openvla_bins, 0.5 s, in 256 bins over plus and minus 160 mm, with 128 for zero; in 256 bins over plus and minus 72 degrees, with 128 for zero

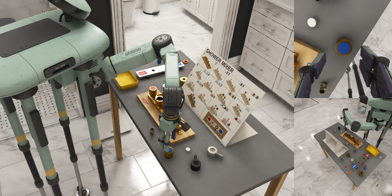R 93 182 1236, 0 77 64, -60 52 -61, 61. Base. Camera 1022, 0 -77 -64

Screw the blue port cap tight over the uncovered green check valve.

128 137 132 129 126 127 129 128 128 128
